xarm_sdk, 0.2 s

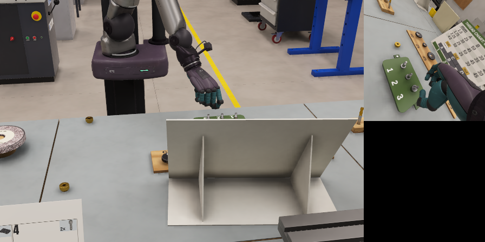R 405 290 82, 0 0 -100, 79 61 0, 16, tips 17 25 107, 17 68 108, 6 44 74, -10 40 66, -21 39 60. Base. Camera 1657 86 699, -88 8 -47, 9 100 0
arm.set_servo_cartesian([405.5, 289.6, 82.0, 179.8, -0.2, 127.9])
arm.set_gripper_position(140)
arm.move_thumb(17.1, 25.2, 106.7)
arm.move_index(17.3, 68.3, 107.9)
arm.move_middle(6.4, 43.7, 74.1)
arm.move_ring(-9.8, 40.1, 65.9)
arm.move_little(-21.1, 39.1, 59.5)
base.move(0.0, 0.0, 0.0)

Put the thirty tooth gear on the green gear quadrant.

arm.set_servo_cartesian([405.5, 289.9, 82.2, 179.8, -0.2, 127.9])
arm.set_gripper_position(338)
arm.move_thumb(18.1, 7.2, 122.7)
arm.move_index(18.3, 91.3, 124.9)
arm.move_middle(4.4, 53.7, 106.1)
arm.move_ring(-9.9, 40.7, 65.1)
arm.move_little(-20.8, 39.0, 59.5)
